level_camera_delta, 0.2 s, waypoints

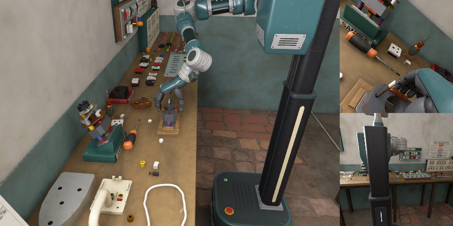R 1 500 882, 1 100 -2, -100 1 9, 71, tips 15 4 125, 20 90 126, 4 90 126, -13 90 122, -27 91 108. Base. Camera 1375, 0 51 86, 100 0 0

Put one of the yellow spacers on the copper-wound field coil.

R500468501500500500499t500500500i500500500m500500500r500500500l500500500 B500500500
